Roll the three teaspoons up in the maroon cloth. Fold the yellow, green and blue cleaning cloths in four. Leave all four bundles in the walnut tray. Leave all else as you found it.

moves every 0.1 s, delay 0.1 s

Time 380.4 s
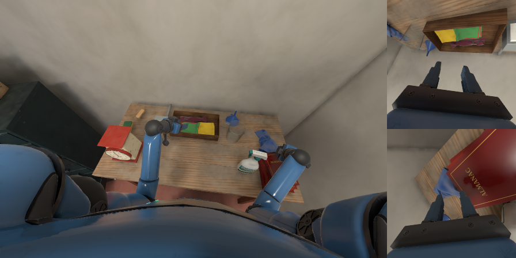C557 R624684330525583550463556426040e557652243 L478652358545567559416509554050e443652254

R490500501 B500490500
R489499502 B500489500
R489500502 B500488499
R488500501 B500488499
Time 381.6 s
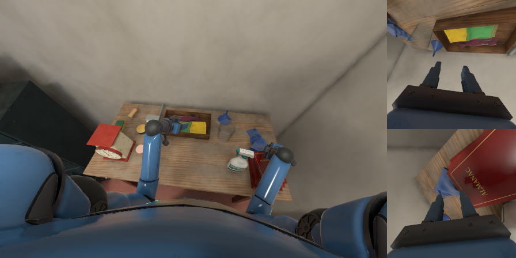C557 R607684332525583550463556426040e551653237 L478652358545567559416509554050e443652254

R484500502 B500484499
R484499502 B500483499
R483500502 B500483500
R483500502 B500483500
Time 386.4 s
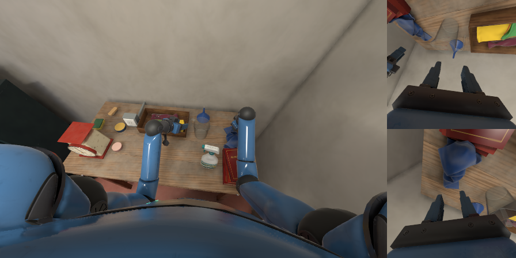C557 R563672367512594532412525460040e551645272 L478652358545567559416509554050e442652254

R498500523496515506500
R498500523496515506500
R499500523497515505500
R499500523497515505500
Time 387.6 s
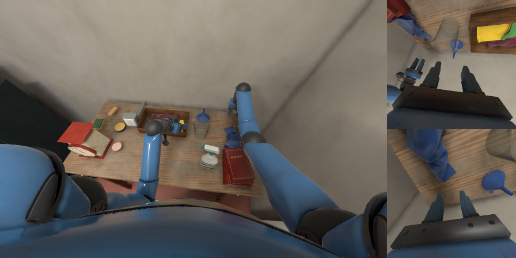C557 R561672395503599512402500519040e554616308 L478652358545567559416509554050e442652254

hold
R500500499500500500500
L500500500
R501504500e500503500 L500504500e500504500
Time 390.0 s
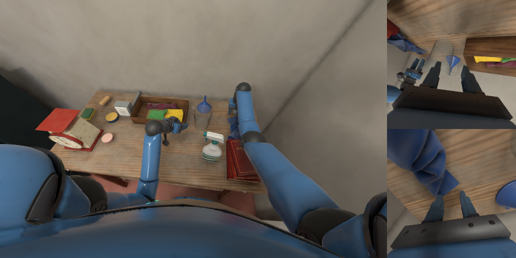C557 R562672395503599512402500519040e554616308 L478652358545567559416509554050e442652254

R500504500e500504500 L500503500e500504500
R500511500e500511500 L500511500e500511500
R500517500e500518500 L500517500e500518500
R500519500e500520500 L500519500e500520501
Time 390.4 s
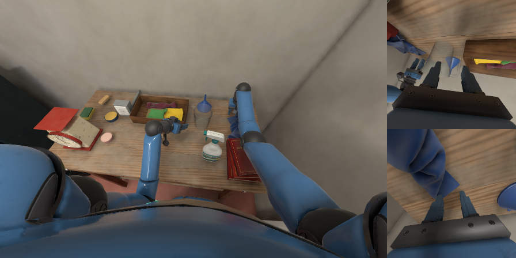C557 R562673395503599512402500519040e554616308 L478652358545567559416509554050e442652254

R500516500e500517500 L500516500e500517501
R500509500e500510500 L500509500e500510500
hold
hold
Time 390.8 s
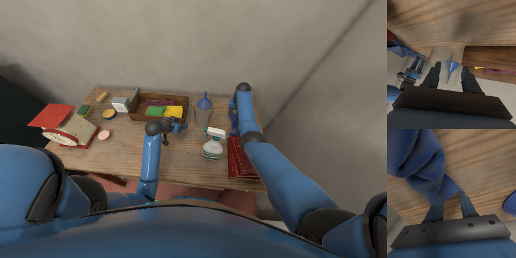C557 R562672395502599512402500519040e554616308 L478652358545567559416509554050e442652254

hold
hold
R500501500
R500503500499498500500
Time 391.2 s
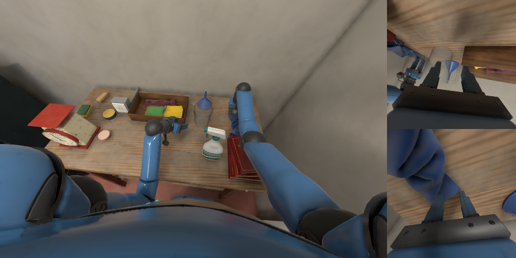C557 R562672395503599512402500519040e554616308 L478652358545567559416509554050e442652254

R501504501498496500500
R503508502497492501500 L500500500
R503512503496489501500
R502509503496491500500
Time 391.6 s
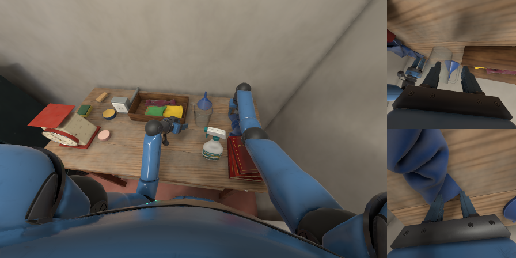C557 R562676396501600508401500510040e555612311 L478652358545567559416509554050e442652254

R501505501498494500500
R501502500
hold
R500499500500500500500
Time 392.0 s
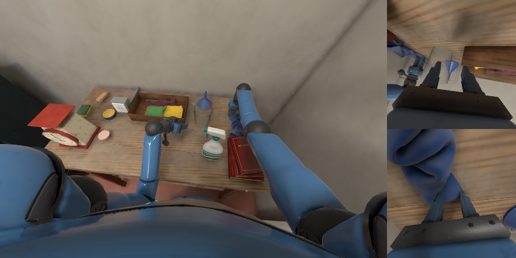C557 R563678396500600506400500502040e556606314 L478652358545567559416509554050e442652254

hold
hold
hold
R500501499
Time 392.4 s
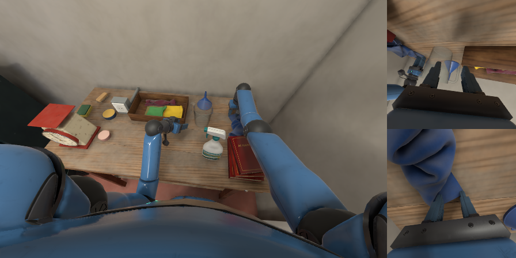C557 R563678396500600505400500502040e556605314 L478652358545567559416509554050e442652254

R500502499
R500502500
R500502500
hold
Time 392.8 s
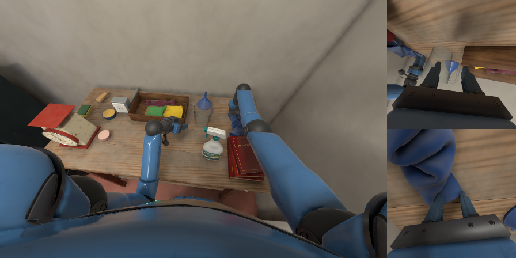C557 R563678396500600505400500502040e556605315 L478652358545567559416509554050e442652255

hold
R500502500500500500497
hold
R500503500
hold
R500503500500500500497
R500504500
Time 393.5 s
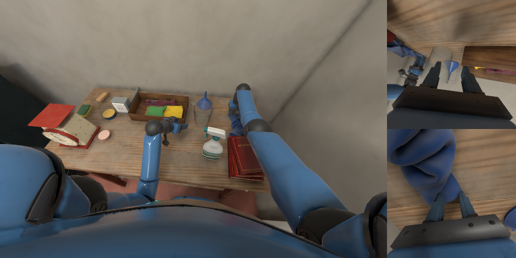C557 R563678397500600505400500502038e556605315 L478652358545567559416509554050e442652255

R500504500500500501497
hold
R500504499499500500497
hold
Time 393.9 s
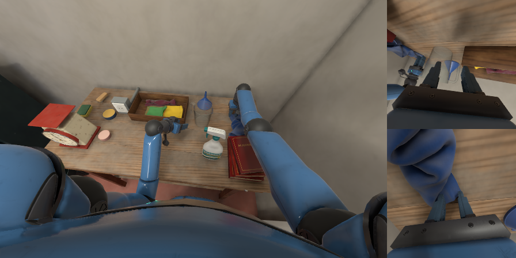C557 R563678397500600505400500503029e556603316 L478652358545567559416509554050e442652255

R500503499500500500497
hold
R500504499500500500497
hold
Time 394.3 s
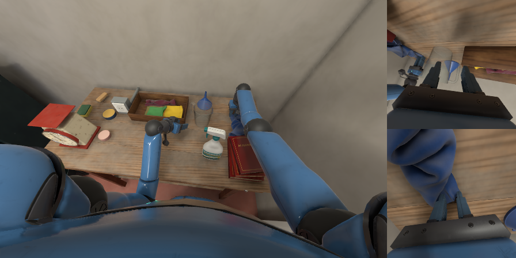C557 R563678396500600505400500503024e556604315 L478652358545567559416509554050e442652255

R499504499500500500497
hold
R500504500499500501497
hold
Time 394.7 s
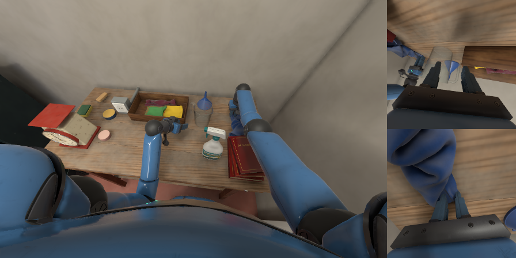C557 R563678397500600505400500503019e556603316 L478652358545567559416509554050e442652255

R500504499500500500497
hold
R500503499500500500497
hold
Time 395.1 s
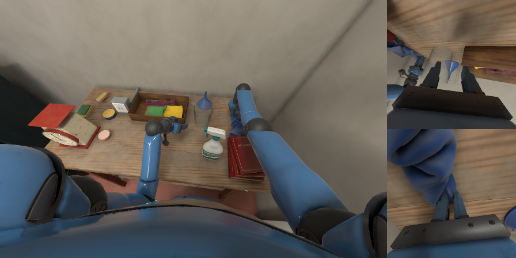C557 R563678397500600505400500503016e556604316 L478652358545567559416509554050e443652255

R500504499500500500497
hold
R499504499500500501497
hold
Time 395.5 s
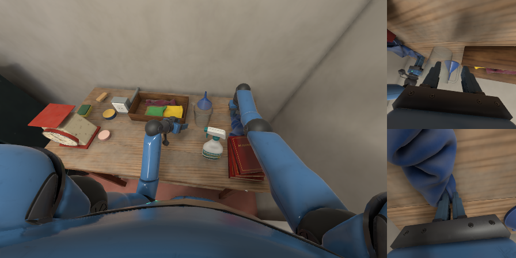C557 R563678397500600506400500503009e556604315 L478652358545567559416509554050e443652255

R500504499499500500497
hold
hold
hold
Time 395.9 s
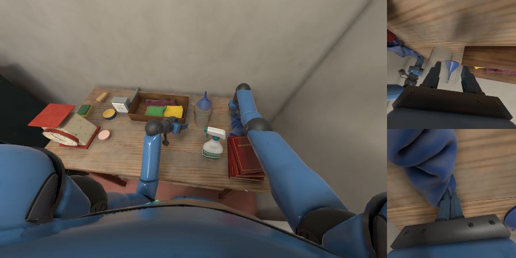C557 R563678397500600505400500503006e556603316 L478652358545567559416509554050e443652255

hold
R500503500500500500507
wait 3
R500504499
hold
hold
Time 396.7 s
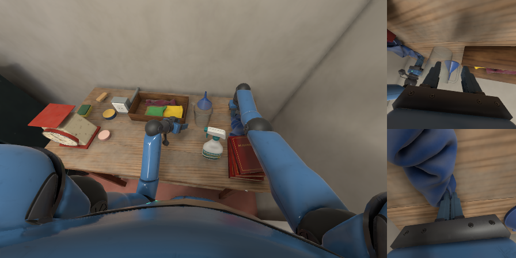C557 R563678397500600505400500503006e556604316 L478652358545567559416509554050e442652255

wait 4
R500502500500500500504
hold
hold
R500501499
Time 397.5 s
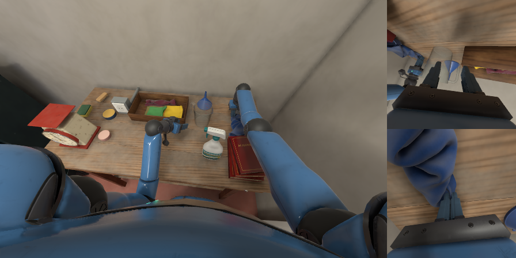C557 R563678396501600505400500503006e556604315 L478652358545567559416509554050e442652255

hold
R500501500
hold
hold
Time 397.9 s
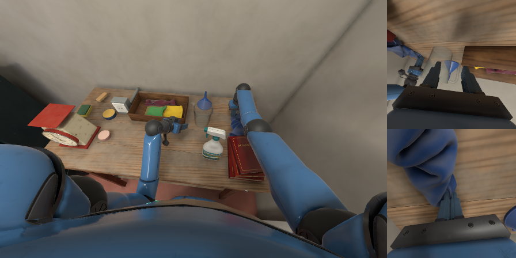C557 R563678396501600505400500503005e556605315 L478652358545567559416509554050e442652255

hold
R500498500e500496500 L500497500e500497500
R500492500e500491500 L500491500e500491500
R500485500e500485500 L500485500e500485500
R500480499e500482500 L500480499e500481500
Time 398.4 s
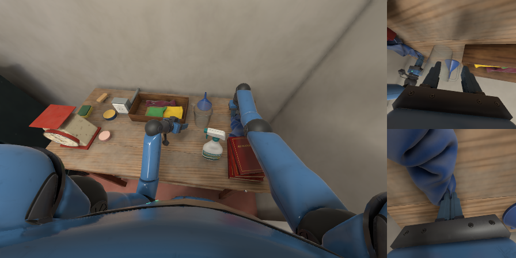C557 R563678396500600505400500503005e556605315 L478652358545567559416509554050e442652254

R500475499e500481499 L500475499e500479502
R500474499e500481499 L500475500e500479503
R500476500e500480500 L500477500e500479502
R500479500e500479500 L500479500e500480500
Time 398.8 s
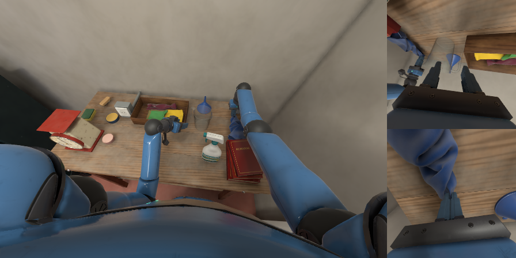C557 R563677396500600505400500503005e556606315 L478650358545567559416509554050e442652255

R499480500e500479500 L500480500e500480500
R499479500e500479500 L500480500e500480500
R500479500e501479500 L500479499e500480500
R500479500e501479500 L500479499e500480500
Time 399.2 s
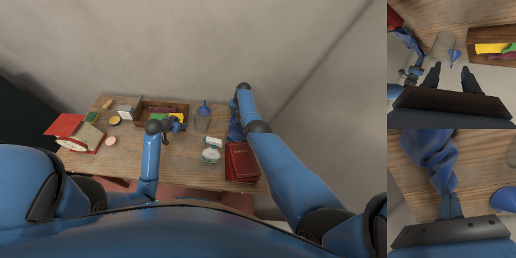C557 R563676396500600505400500503005e556605314 L478650358545567559416509554050e443652255

R500480499e501480500 L500480500e500480500
R500480499e501480500 L500480500e500480500
R500480500e501479500 L500480500e500480500
R500480500e501479501 L500480500e500480500
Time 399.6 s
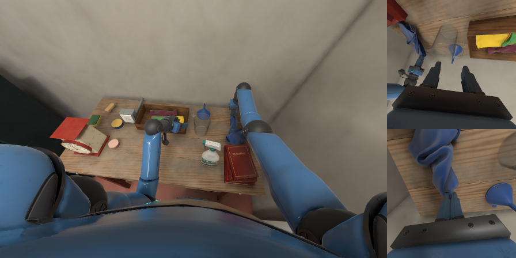C557 R563677396500600505400500503005e556606314 L478650358545567559416509554050e442652255

R500480500e501479500 L500481500e500480499
R500482500e501478501 L500482499e500480498
R500486499e501477502 L500486499e499481496
R500492499e501486501 L500492500e500488497
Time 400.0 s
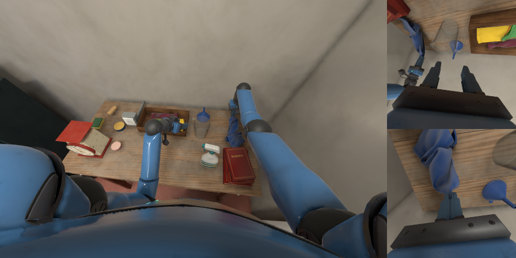C557 R563678396500600505400500503005e556605315 L478652358545567559416509554050e442652255

hold
hold
hold
hold
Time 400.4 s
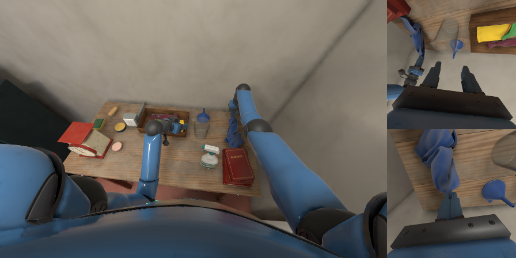C557 R563678396500600505400500503005e556605315 L478652358545567559416509554050e442652254

hold
hold
R500495498501498500500 L499500499500501500500
R500490497503496499500 L499500499501502499500
R500483494505495498500 L500500499501503499500
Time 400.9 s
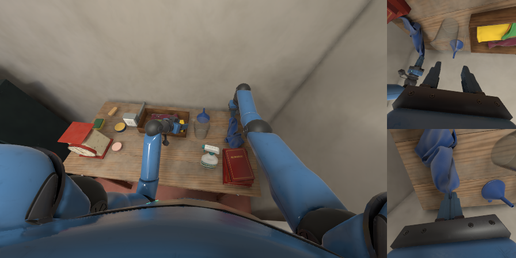C557 R563677396500600506400500501005e555610312 L478652358546567559417509554050e442652254

R500476491507493498500 L500500498502504499500
R500473489508491497500 L500500497502505498500
R500471489508490497504 L499501497502506498500
R500469489509490497500 L499501498502506498500
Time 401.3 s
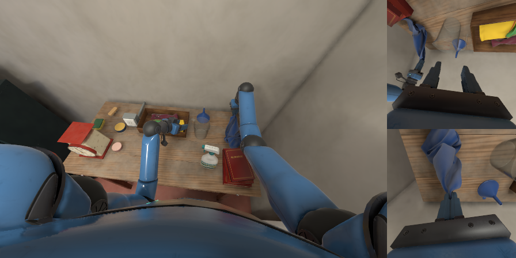C557 R563667392503598518401505489005e554623302 L478652357551564558421509560050e442653253

R500469489509490496500 L500501498502506498500
R500470490508490496500 L499501498502506498500
R499470490508490497500 L499501498502506498500
R499470489509489496500 L500501498502506498500
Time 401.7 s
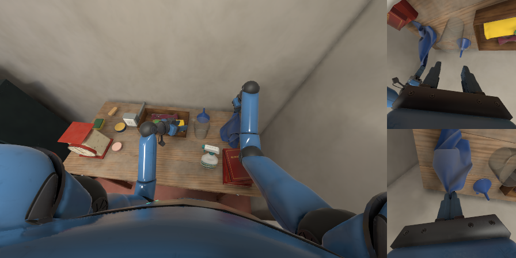C557 R563653387504595532404512475005e554630295 L477653356558560554427509568050e441653253

R499470488509489495500 L500501497502506498500
R499470488509489495500 L499501497502505498500
R498470488509488495500 L499501498502505498500
R498470488509488494500 L500501498502505498500
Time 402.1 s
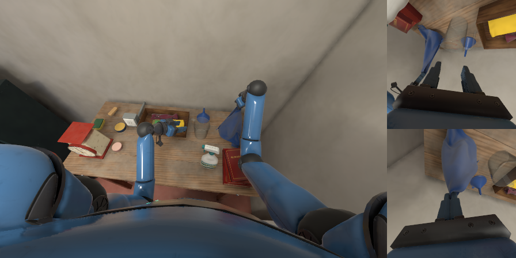C557 R562641383504590544410522463005e554633291 L477654356564557551433509573050e441653252

R498470488509489494500 L500501498502505498500
R498471487509489494500 L499501498501505498500
R498470487509488494500 L499500499501505498500
R497470488509488494500 L500500498502505498500
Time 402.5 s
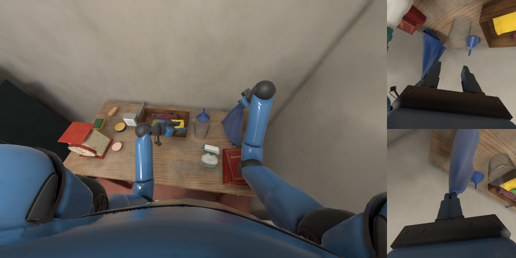C557 R561626376502581559421538451005e554636286 L477654355570553547440510579050e441652253

R497470488509488494500 L500501497502505499500
R495470487509488495500 L499502497502506499500
R492470487509487497500 L499501498502506498500
R490471488509487498500 L499501498502506497500
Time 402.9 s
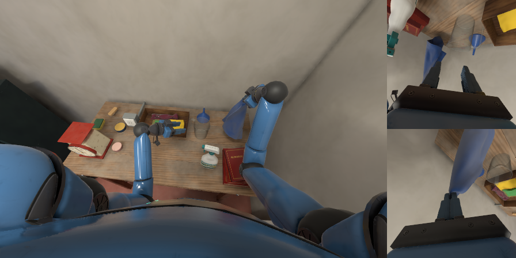C557 R559613370497572570435551444005e556637286 L477655354575550542447508585050e441652254

R488471488510486498500 L499501497502507498500
R486471488510486498500 L499502497502507498500
R486471487510486499500 L499501497502507497500
R486472487509486499500 L499501497502507497500
